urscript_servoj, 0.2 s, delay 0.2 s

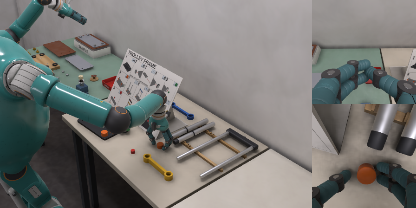R joints 47 61 -49 83 71 -77 99, 482 -376 777, 4 0 -100, 32 -95 1, 41, tips 0 -29 145, 12 28 147, -12 28 146. L joints 49 55 -2 119 51 -95 122, 542 298 1141, 77 -9 -63, -11 -99 1, 0, tips 0 9 143, 12 2 144, -12 2 144. Torso joints 485. Base. Camera -416 -1443 1823, 54 66 -52, 77 -64 -1
servoj([0.8247, 1.0682, -0.8546, 1.4450, 1.2390, -1.3474, 1.7284]) # right
rq_move(173) # right
set_thumb([0.000, -0.029, 0.145]) # right
set_index([0.012, 0.028, 0.147]) # right
set_middle([-0.012, 0.028, 0.146]) # right
servoj([0.8508, 0.9675, -0.0360, 2.0730, 0.8867, -1.6633, 2.1320]) # left
rq_move(255) # left
set_thumb([0.000, 0.009, 0.143]) # left
set_index([0.012, 0.002, 0.144]) # left
set_middle([-0.012, 0.002, 0.144]) # left
set_torso([0.485])
set_base([0.000, 0.000, 0.0000])

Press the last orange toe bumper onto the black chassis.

servoj([0.8260, 1.0680, -0.8536, 1.4412, 1.2411, -1.3470, 1.7241]) # right
rq_move(196) # right
set_thumb([0.000, -0.023, 0.145]) # right
set_index([0.012, 0.021, 0.147]) # right
set_middle([-0.012, 0.022, 0.146]) # right
set_thumb([0.000, 0.012, 0.144]) # left
set_index([0.012, 0.000, 0.145]) # left
set_middle([-0.012, 0.001, 0.145]) # left
set_base([0.000, 0.000, -0.0001])
